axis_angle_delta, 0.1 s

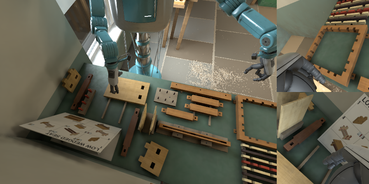R 525 -86 207, -31 4 -95, 94 -13 -31, 96, tips 15 -12 123, 21 106 124, 4 106 125. L 424 652 215, -13 -17 -98, -59 -78 21, 29, tips 15 -17 124, 15 -77 125, 6 -43 75. Base. Camera 891 103 860, -43 -9 -90, -11 99 -5

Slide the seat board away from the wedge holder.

right position: 0.0 0.0 -2.1
left position: 0.0 0.0 -2.0; gripper: 2.9; thumb: 0.0 0.0 0.0; index: 0.0 -0.1 0.0; middle: 0.0 0.0 0.0
